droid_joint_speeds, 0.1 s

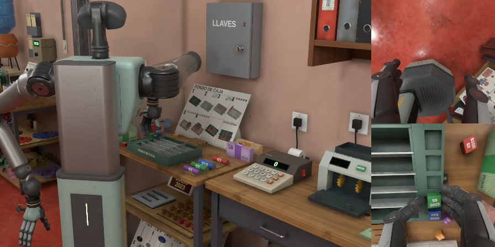R joints 97 13 -112 75 -69 13 100, 595 -59 866, -1 6 -100, 60 80 4, 34, tips 0 -27 145, 23 24 146, 0 25 147, -23 25 147. L joints 33 63 -121 99 -5 -32 -88, 134 371 508, 0 0 -100, 97 -25 0, 126, tips 0 76 145, 23 -74 147, 0 -74 147, -23 -74 147. Torso joints 710. Base. Camera -1549 -560 1518, 95 14 -26, 15 -99 0

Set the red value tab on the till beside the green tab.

[0.08, 0.03, 0.02, 0.06, -0.06, 0.05, -0.07, 0.73, 0.000, 0.000, 0.000, 0.000, 0.015, -0.001, 0.000, 0.011, 0.000, 0.000, 0.000, 0.000, 0.00, 0.00, 0.00, -0.01, 0.01, 0.00, 0.00, 0.00, 0.000, 0.000, 0.000, 0.000, 0.000, 0.000, 0.000, 0.000, 0.000, 0.000, 0.000, 0.000, 0.002, 0.000, 0.000, 0.00]
